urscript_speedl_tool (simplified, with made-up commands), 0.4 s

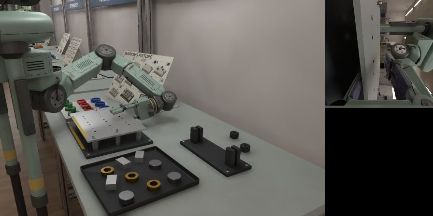R -189 378 1047, -87 11 -49, -10 -99 -5, 34. Base. Camera 1305, 0 31 95, 100 0 0

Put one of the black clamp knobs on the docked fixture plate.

speedl(in_tool([0.000, -0.011, -0.016, 0.06, 0.01, 0.00]), a=5)
rq_move(138)
set_base([0.000, 0.000, 0.000])
